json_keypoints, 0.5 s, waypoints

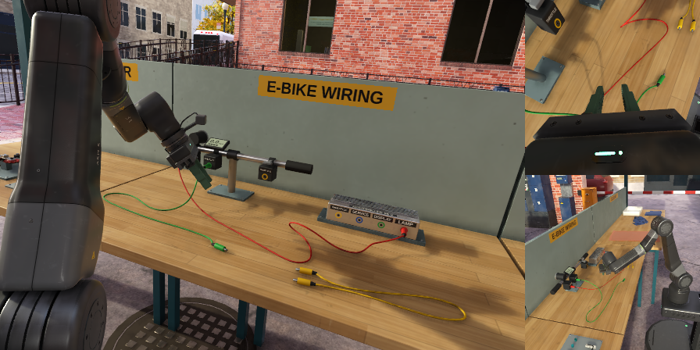R 577 87 921, 29 -53 -80, -88 -48 0, 32. Base. Camera -145 -336 1208, 90 33 -30, 37 -93 9
{"arm": {"points": [542.8, 150.3, 1016.7, 600.5, 99.3, 921.0, 554.4, 74.4, 920.9]}, "base": [0.0, 0.0, 0.000]}

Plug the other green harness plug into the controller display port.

{"arm": {"points": [503.7, 101.1, 978.3, 524.8, 26.6, 883.0, 472.5, 30.2, 883.0]}, "base": [-0.2, 0.0, 0.000]}
